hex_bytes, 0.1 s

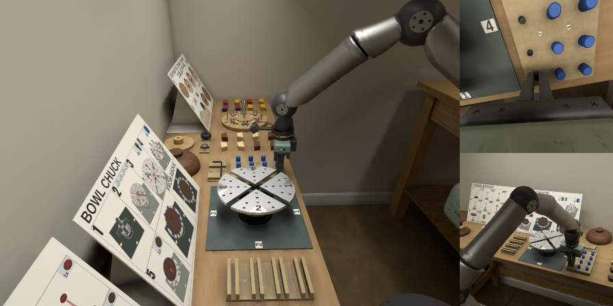R 153 524 799, 0 100 0, 12 0 99, 9. Base. Camera 556, -1 50 87, 100 2 0

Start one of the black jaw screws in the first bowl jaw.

8047F27A3800801780FF9800800800
